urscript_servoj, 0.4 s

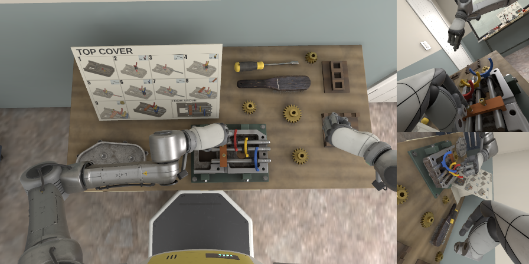R joints -18 47 20 120 -99 57 86, 459 -393 194, 71 -17 -68, 21 98 -2, 6, tips 16 35 134, 17 67 136, 7 47 80, -11 44 71. L joints 31 35 -72 126 22 -42 23, 417 -77 90, 7 -33 -94, -30 89 -33, 0, tips 22 -48 87, 18 -53 135, 6 -47 80, -11 -43 72. Torso joints 818. Base. Camera 273 -6 1051, 18 1 -98, -1 -100 -1
servoj([-0.3148, 0.8231, 0.3502, 2.1005, -1.7291, 1.0011, 1.4959]) # right
rq_move(240) # right
set_thumb([0.016, 0.035, 0.134]) # right
set_index([0.017, 0.067, 0.136]) # right
set_middle([0.007, 0.047, 0.080]) # right
set_ring([-0.011, 0.044, 0.071]) # right
servoj([0.5403, 0.6123, -1.2555, 2.1912, 0.3874, -0.7301, 0.4018]) # left
rq_move(255) # left
set_thumb([0.022, -0.048, 0.087]) # left
set_index([0.018, -0.053, 0.135]) # left
set_middle([0.006, -0.047, 0.080]) # left
set_ring([-0.011, -0.043, 0.072]) # left
set_torso([0.818])
set_base([0.000, 0.000, 0.0000])

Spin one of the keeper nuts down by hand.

servoj([-0.3145, 0.8231, 0.3498, 2.1017, -1.7305, 1.0012, 1.4975]) # right
rq_move(239) # right
set_thumb([0.016, 0.034, 0.134]) # right
set_index([0.016, 0.067, 0.136]) # right
set_middle([0.006, 0.047, 0.080]) # right
servoj([0.4943, 0.6105, -1.2651, 2.2337, 0.3333, -0.7613, 0.4102]) # left
set_index([0.019, -0.053, 0.135]) # left
set_middle([0.007, -0.047, 0.080]) # left
set_ring([-0.011, -0.043, 0.071]) # left
set_base([0.000, 0.000, 0.0003])
